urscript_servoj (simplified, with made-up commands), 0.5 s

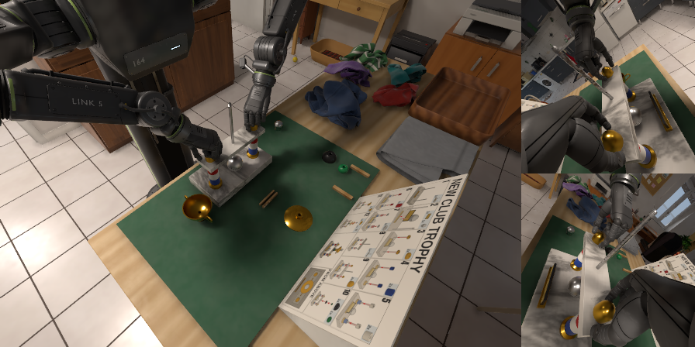R joints 115 45 -135 131 55 -28 47, 401 -86 176, -1 0 -100, 54 84 -1, 22, tips 13 16 105, 13 63 105, 5 37 61, -8 34 52, -18 33 49. L joints 120 41 -142 128 75 -17 22, 400 85 177, -1 1 -100, -37 93 1, 22, tips 12 -15 104, 12 -63 105, 5 -36 61, -9 -34 53, -19 -33 47. Torso joints 768. Base. Camera 777 -321 657, -39 47 -79, 74 67 3
right: servoj([2.0030, 0.7823, -2.3524, 2.2924, 0.9683, -0.4852, 0.8128])
right: rq_move(186)
right: set_thumb([0.013, 0.016, 0.105])
right: set_index([0.013, 0.063, 0.105])
right: set_middle([0.005, 0.037, 0.061])
right: set_ring([-0.008, 0.034, 0.052])
right: set_little([-0.018, 0.033, 0.049])
left: servoj([2.1021, 0.7171, -2.4735, 2.2363, 1.3038, -0.3001, 0.3827])
left: rq_move(186)
left: set_thumb([0.012, -0.015, 0.104])
left: set_index([0.012, -0.063, 0.105])
left: set_middle([0.005, -0.036, 0.061])
left: set_ring([-0.009, -0.034, 0.053])
left: set_little([-0.019, -0.033, 0.047])
set_torso([0.768])
set_base([0.000, 0.000, 0.0000])

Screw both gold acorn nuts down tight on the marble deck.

right: servoj([1.9567, 0.7788, -2.2988, 2.1168, 1.9311, -0.4451, -0.5191])
right: set_middle([0.005, 0.037, 0.062])
right: set_ring([-0.008, 0.034, 0.055])
right: set_little([-0.017, 0.033, 0.049])
left: servoj([1.8233, 0.8444, -2.1447, 2.3765, 0.7627, -0.8236, 1.1781])
left: set_thumb([0.012, -0.016, 0.105])
left: set_middle([0.005, -0.036, 0.062])
left: set_ring([-0.009, -0.035, 0.055])
left: set_little([-0.018, -0.033, 0.048])
